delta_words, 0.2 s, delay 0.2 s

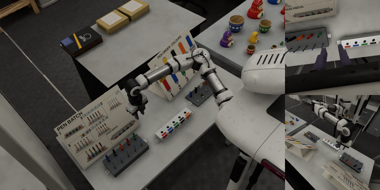R -161 1131 803, 1 100 1, 70 -1 71, 30. Base. Camera 1362, -10 77 63, 99 13 0

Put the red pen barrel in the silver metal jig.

R left 76 down 50 near 51 ccw 1
